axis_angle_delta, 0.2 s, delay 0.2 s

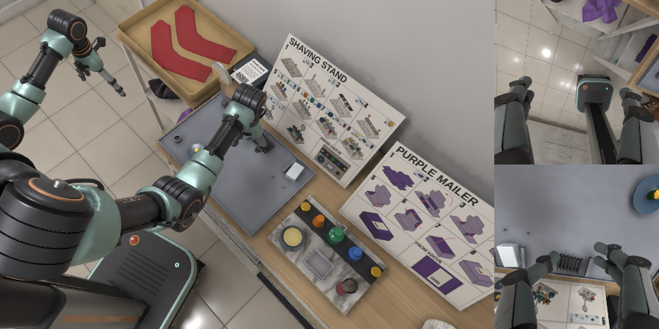R 542 -271 97, 0 2 -100, 7 100 2, 51, tips 0 -35 145, 12 34 147, -12 34 146. L 491 231 150, 0 0 -100, 0 -100 0, 126, tips 0 75 145, 12 -74 147, -12 -74 147. Base. Camera 105 -508 1032, 36 20 -91, 47 -88 0

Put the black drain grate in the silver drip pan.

right position: -0.2 -0.1 0.1; rotation: 0.60 -0.80 0.02 0.1; gripper: 5.2; thumb: 0.0 0.0 0.0; index: 0.0 0.0 0.0; middle: 0.0 0.0 0.0
left position: -0.2 -0.1 0.1; rotation: 0.53 -0.85 0.00 0.1
base: 3.2 2.6 -3.9
